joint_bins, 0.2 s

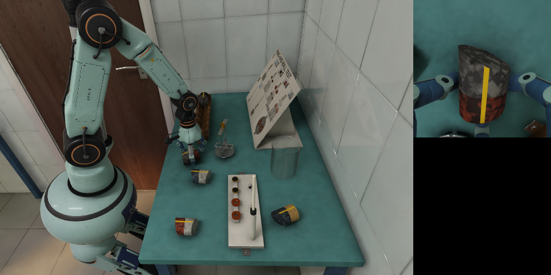R joints -27 9 134 -10 28 -59, 274 152 847, 0 0 -100, -10 100 0, 42, tips 0 -33 146, 26 21 146, -18 11 143. Torso joints 202. Base. Camera 440 -637 1545, -10 79 -61, 99 6 -9

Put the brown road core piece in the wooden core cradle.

124 122 126 129 136 136 48 128 129 128 127 126 128 128 128 128 128 128 128 128
